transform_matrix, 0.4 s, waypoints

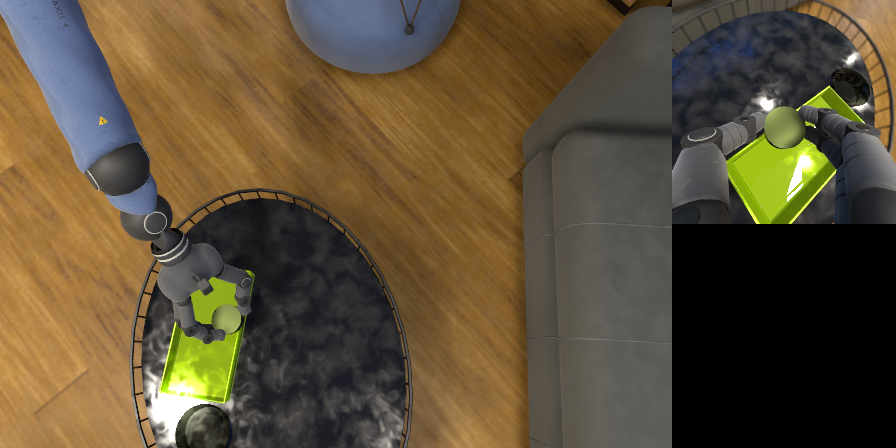R 1071 -239 498, 53 39 -76, 69 -72 11, 45, tips 0 -35 176, 15 28 176, -15 37 179. Camera 1108 -35 1479, -23 -2 -97, -8 100 0
matrix: 0.500 0.689 0.525 1.071 0.578 -0.717 0.390 -0.239 0.645 0.108 -0.756 0.498; gripper: 0.045; thumb: 0.000 -0.035 0.176; index: 0.015 0.028 0.176; middle: -0.015 0.037 0.179

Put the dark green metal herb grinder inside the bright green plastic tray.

matrix: 0.423 0.772 0.474 1.100 0.634 -0.626 0.454 -0.277 0.647 0.108 -0.754 0.491; gripper: 0.029; thumb: 0.000 -0.025 0.174; index: 0.015 0.025 0.176; middle: -0.015 0.024 0.176
